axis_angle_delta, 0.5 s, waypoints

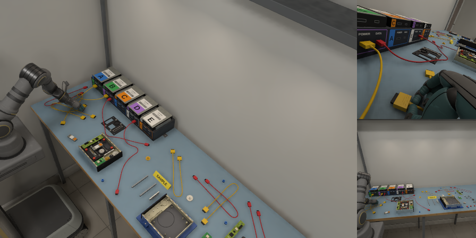R 494 93 -1, 48 3 -88, 14 -99 4, 0, tips 15 30 91, 16 42 93, 6 36 62. Base. Camera -26 -1078 1203, 54 45 -72, 71 -70 10

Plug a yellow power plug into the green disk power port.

position: 1.0 -0.2 2.6; thumb: 0.0 0.7 -0.4; index: 0.1 -0.7 -0.5; middle: 0.0 0.0 -0.3
base: 0.0 0.0 0.0
